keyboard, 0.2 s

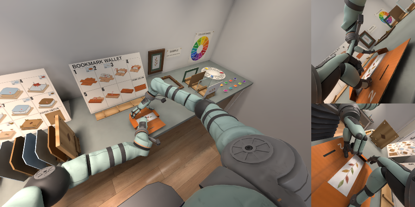R -43 557 444, 1 100 -5, -85 -2 -53, 81, tips 13 -31 89, 18 109 90, 4 111 91. L -34 558 381, -5 83 55, 8 56 -83, 0, tips 14 -20 102, 16 -27 66, 5 -30 61. Base. Camera 579, 4 72 70, 100 -6 0

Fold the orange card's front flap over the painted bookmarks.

R> d5 r2 w3 j1 index 1 1 -1 L> z3
